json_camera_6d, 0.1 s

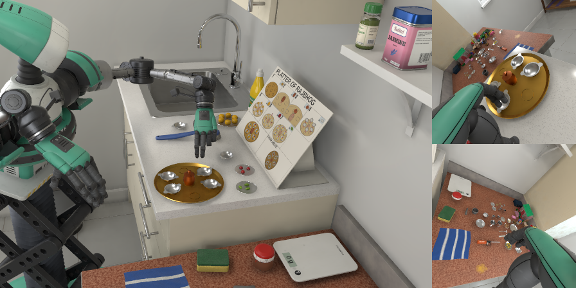R -298 98 931, -6 87 50, 96 19 -21, 96, tips 15 -12 123, 21 106 124, 4 106 125, -13 107 122, -28 104 102. L -56 15 1477, -5 86 50, -6 -50 86, 62, tips 16 -8 124, 24 -85 126, 6 -85 126, -10 -40 66, -21 -39 59. Base. Camera 813, 6 -87 -50
{"right": {"position": [-0.298, 0.098, 0.931], "rotation": [0.277, -0.464, 0.841, 0.959, 0.190, -0.211], "gripper": 0.096, "thumb": [0.015, -0.012, 0.123], "index": [0.021, 0.106, 0.124], "middle": [0.004, 0.106, 0.125], "ring": [-0.013, 0.107, 0.122], "little": [-0.028, 0.104, 0.102]}, "left": {"position": [-0.056, 0.015, 1.477], "rotation": [-0.997, -0.011, -0.075, -0.059, -0.503, 0.862], "gripper": 0.062, "thumb": [0.016, -0.008, 0.124], "index": [0.024, -0.085, 0.126], "middle": [0.006, -0.085, 0.126], "ring": [-0.010, -0.040, 0.066], "little": [-0.021, -0.039, 0.059]}, "base": [0.000, 0.000, 0.000]}

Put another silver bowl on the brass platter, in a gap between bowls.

{"right": {"position": [-0.298, 0.098, 0.931], "rotation": [0.277, -0.463, 0.842, 0.959, 0.189, -0.212], "gripper": 0.096, "thumb": [0.015, -0.012, 0.123], "index": [0.021, 0.106, 0.124], "middle": [0.004, 0.106, 0.125], "ring": [-0.013, 0.107, 0.122], "little": [-0.028, 0.104, 0.102]}, "left": {"position": [-0.073, -0.011, 1.523], "rotation": [-0.993, 0.003, -0.117, -0.102, -0.506, 0.856], "gripper": 0.062, "thumb": [0.016, -0.008, 0.124], "index": [0.024, -0.085, 0.126], "middle": [0.006, -0.085, 0.126], "ring": [-0.010, -0.040, 0.065], "little": [-0.021, -0.039, 0.059]}, "base": [0.000, 0.000, 0.000]}
